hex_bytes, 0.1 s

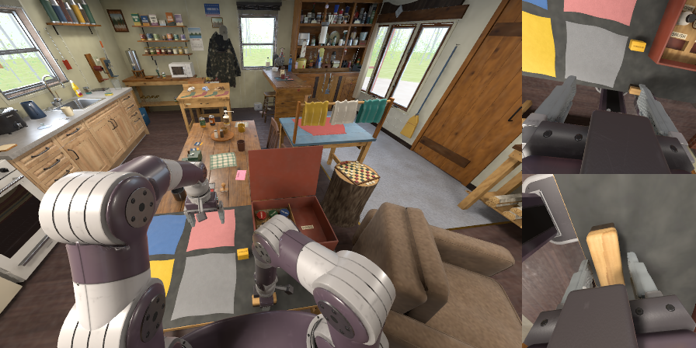R 17 856 229, 0 100 0, -10 0 100, 54. L -193 535 385, 0 100 0, 99 0 13, 94. Base. Camera 891, 0 63 77, 100 0 0

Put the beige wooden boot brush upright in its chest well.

8008008008008008007A4800800800800800800000800800800
